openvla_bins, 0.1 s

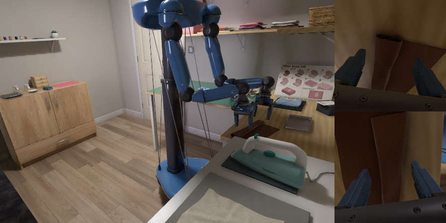R 456 82 1181, 13 95 29, -75 -10 66, 70. L 608 32 1284, -14 98 13, 64 19 -74, 82. Base. Camera 1380, -6 -93 -36

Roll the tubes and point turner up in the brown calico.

129 128 128 129 134 130 190 120 131 123 133 131 120 212 128 128 128
